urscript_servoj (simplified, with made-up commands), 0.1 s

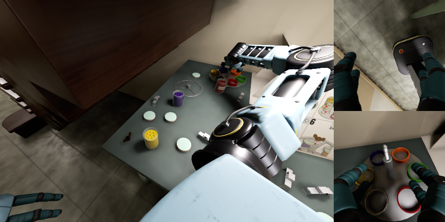R joints 37 114 -61 74 -116 41 -16, 291 -873 111, 19 -78 -59, -98 -17 -9, 77, tips 19 -47 131, 19 47 131, -19 46 131, -19 -46 131. L joints 87 58 -78 129 -85 98 -39, 364 178 49, 0 0 -100, -34 -94 0, 112, tips 19 66 131, 19 -66 131, -19 -66 131, -19 66 131. Torso joints 518. Base. Head -47 46. Camera 107 -61 440, 47 -51 -72, -73 -68 0
right: servoj([0.6398, 1.9878, -1.0631, 1.2906, -2.0177, 0.7124, -0.2717])
right: rq_move(79)
right: set_thumb([0.019, -0.047, 0.131])
right: set_index([0.019, 0.047, 0.131])
right: set_middle([-0.019, 0.046, 0.131])
right: set_ring([-0.019, -0.046, 0.131])
left: servoj([1.5158, 1.0160, -1.3586, 2.2512, -1.4861, 1.7173, -0.6805])
left: rq_move(0)
left: set_thumb([0.019, 0.066, 0.131])
left: set_index([0.019, -0.066, 0.131])
left: set_middle([-0.019, -0.066, 0.131])
left: set_ring([-0.019, 0.066, 0.131])
set_torso([0.518])
set_base([0.000, 0.000, 0.0000])
set_head([-0.8204, 0.8038])

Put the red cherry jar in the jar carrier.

right: servoj([0.7025, 2.0451, -1.0205, 1.3738, -1.9218, 0.8630, -0.0393])
right: rq_move(78)
right: set_middle([-0.019, 0.047, 0.131])
right: set_ring([-0.019, -0.047, 0.131])
set_head([-0.8180, 0.8034])
